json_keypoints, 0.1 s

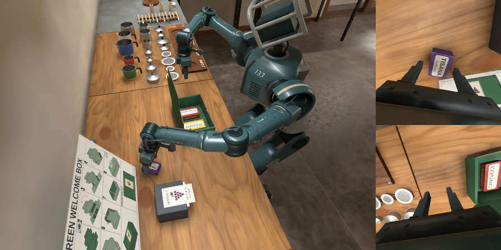R 384 -250 913, 0 -1 -100, -4 100 -1, 40. L 630 224 822, 12 -7 -99, 49 87 0, 74. Base. Camera 574 838 1685, -12 -67 -73, -98 20 -2
{"right": {"points": [383.6, -248.6, 1033.4, 385.2, -279.7, 913.7, 383.0, -219.6, 913.2]}, "left": {"points": [615.1, 232.1, 940.6, 652.6, 265.0, 821.8, 607.0, 182.9, 821.8]}, "base": [0.0, 0.0, 0.000]}

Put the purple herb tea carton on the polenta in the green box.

{"right": {"points": [383.5, -248.6, 1033.5, 385.1, -279.7, 913.8, 382.9, -219.7, 913.2]}, "left": {"points": [615.0, 232.1, 922.0, 652.7, 264.9, 803.2, 607.1, 182.8, 803.2]}, "base": [-0.1, 0.0, 0.000]}
